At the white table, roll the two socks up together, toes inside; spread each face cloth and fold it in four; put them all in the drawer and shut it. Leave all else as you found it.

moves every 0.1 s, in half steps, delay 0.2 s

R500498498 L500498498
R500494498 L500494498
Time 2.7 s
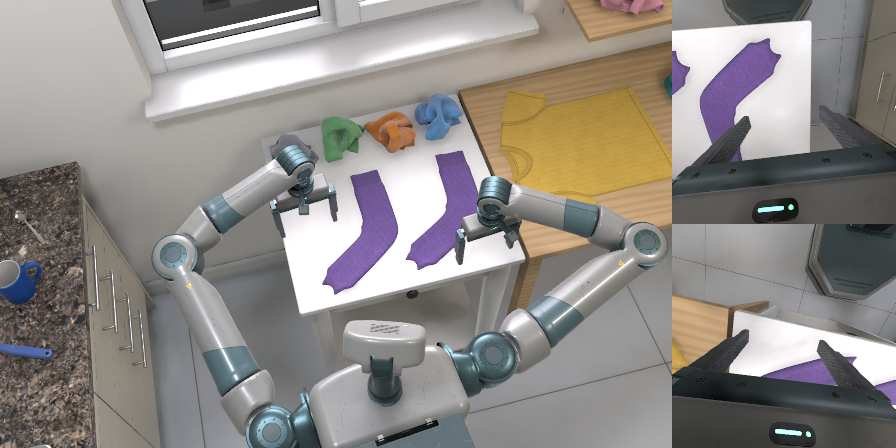C558 R560930489500600500405500470128e638876457 L448911504500600500405500470128e383855451

R500484498e498488502 L500484498e502488502
R498470498e498472502 L498470498e502474502
R498454498e498456504 L498454496e502458502
R498440496e496446504 L498440496e502448502
R500430498e496440504 L500430496e504440502
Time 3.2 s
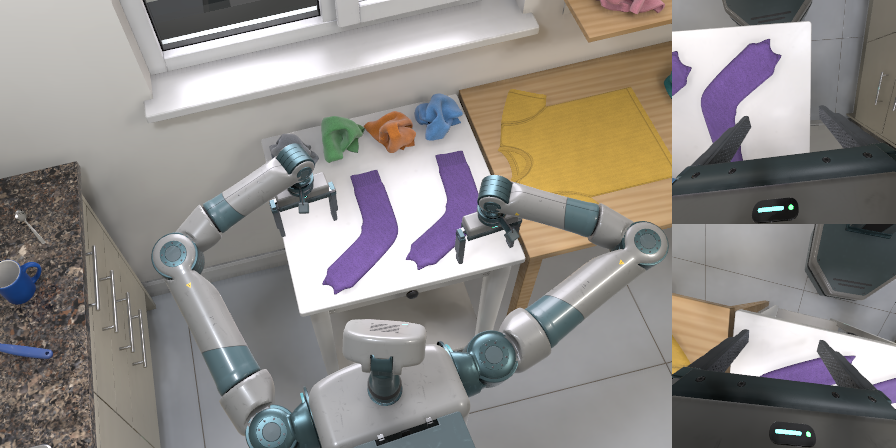C558 R561928489500600500405500470128e638875457 L448909504500600500405500470128e383853451

R500432498e498440502 L500432498e504440502
R500436498e498444502 L500438498e504444502
R498444498e498448502 L498446498e502450502
R498448498e498450502 L498450498e502454502
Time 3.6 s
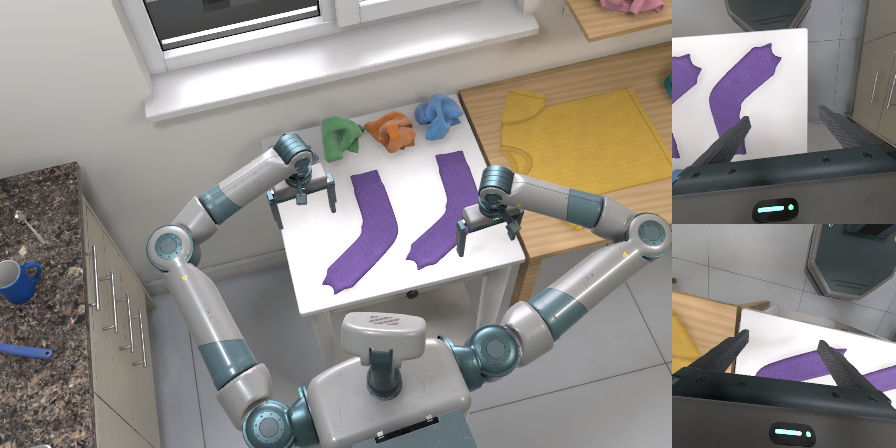C558 R561918489500600500405500470128e638865457 L448899504500600500405500470128e383844451

R498450498e498452502 L498452498e502456502
R500452496e498456502 L500452498e502458502
R500454496e498456502 L500452496e502458504
R500450496e498452502 L500448496e502454504
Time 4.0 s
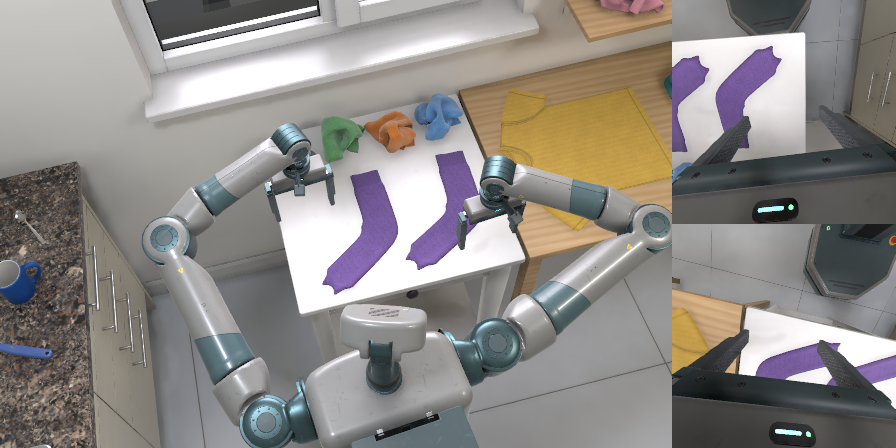C558 R560910489500600500405500470128e638857457 L448890504500600500405500470128e383835451

R498446498e498448502 L500448496e502450502
R498448498e498450502 L498450498e502452502
R498450498e498452502 L498452498e502454502
R500452498e498454502 L498452498e502456502
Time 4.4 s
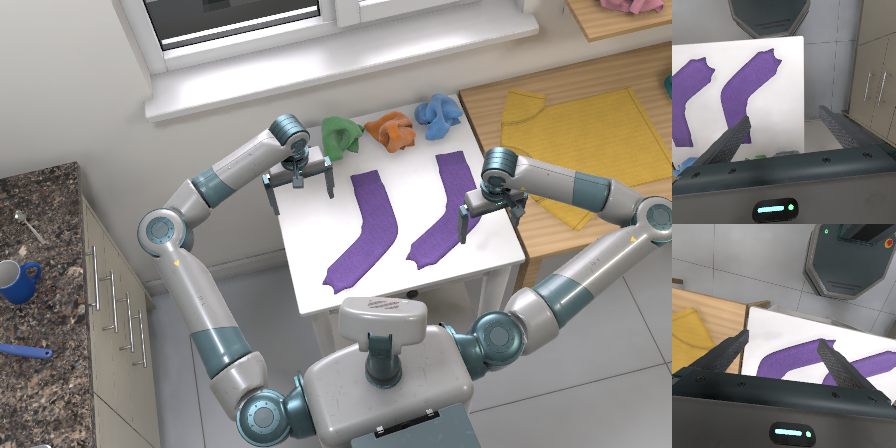C558 R561902489500600500405500470128e638849457 L448882504500600500405500470128e383828451

R500458498e498456502 L500458498e500460504
R500470498e500462502 L500470496e500468504
hold
hold
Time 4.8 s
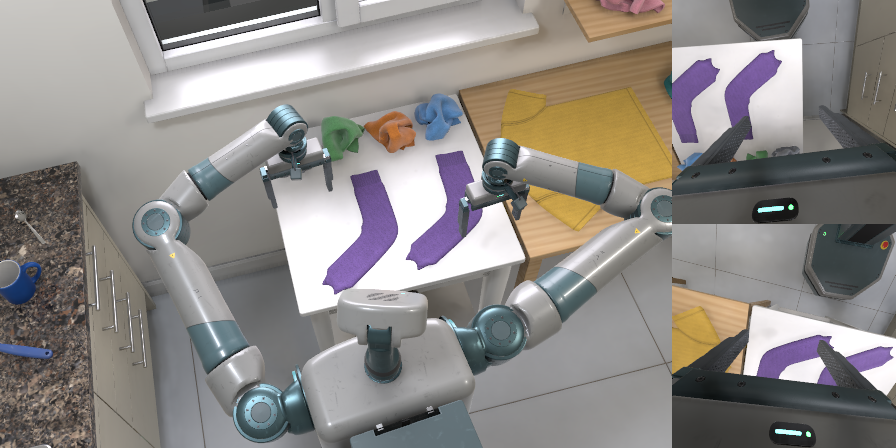C558 R561894489500600500405500470128e638841457 L448875504500600500405500470128e383820451

hold
hold
R498496496
hold
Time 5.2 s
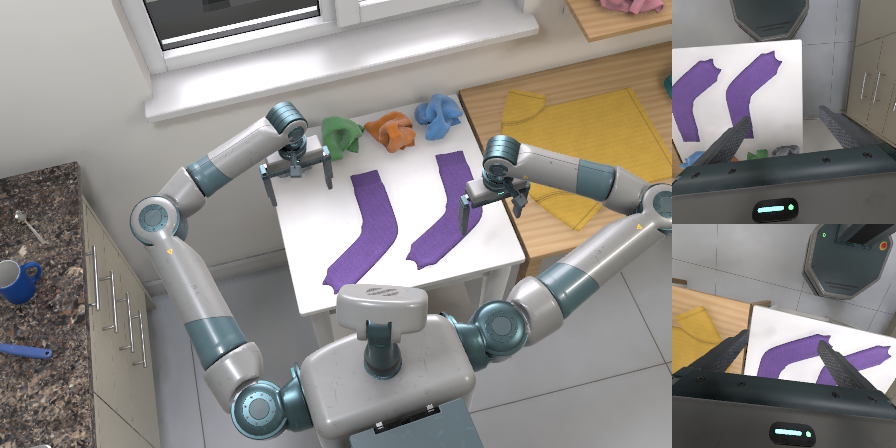C558 R561893489500600500405500470128e638839457 L448873504500600500405500470128e383817451

B500499500
B502492498
B506479494
B510464489
B513451485
